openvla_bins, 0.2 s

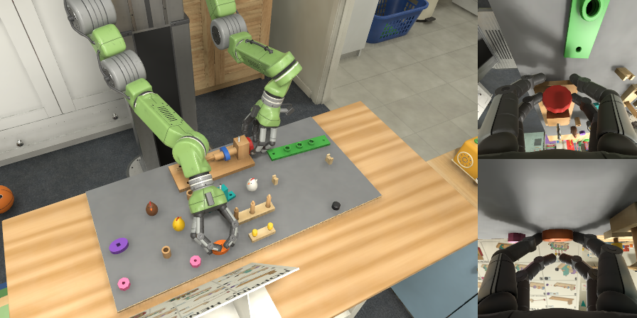R -44 215 920, 31 95 -8, 92 -27 27, 42, tips 18 -28 146, 18 30 146, -18 10 141, -18 -10 141. L 47 -46 1131, -29 76 58, 40 65 -65, 36, tips 18 26 147, 18 -26 146, -18 -30 147, -18 30 147. Base. Camera 869, 2 -66 -75

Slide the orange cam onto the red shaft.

128 128 128 128 128 128 56 128 126 129 128 131 129 128 131 130 128 124 130 128 128 128 128 128 128 73 128 128 128 128 128 128 128 128 128 128 128 128 128 128 128
